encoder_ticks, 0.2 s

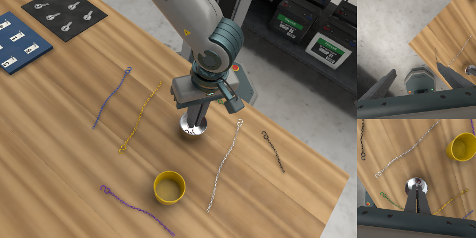R joints -46 134 26 116 107 -52 44, 527 -356 49, 0 0 -100, 7 -100 0, 4. L joints 110 6 -93 69 109 -97 63, 658 -30 250, 0 0 -100, 0 -100 0, 128. Torso joints 651. Camera 821 -548 638, -45 23 -86, 27 96 11
1520,3575,2340,3373,3263,1454,2550,4,3300,2122,995,2833,3283,946,2768,128,651

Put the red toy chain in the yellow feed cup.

1604,3567,2362,3364,3344,1367,2503,4,3299,2122,995,2833,3283,947,2768,128,651
